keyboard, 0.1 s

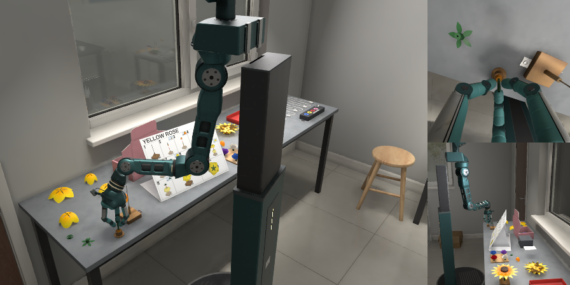R -378 932 1117, 0 100 0, 77 0 64, 12, tips 0 -14 152, 13 7 153, -12 7 153. Base. Camera 996, 0 46 89, 100 0 0

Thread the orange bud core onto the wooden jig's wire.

> x10 thumb 0 1 0 index -2 -1 0 middle 1 -1 0
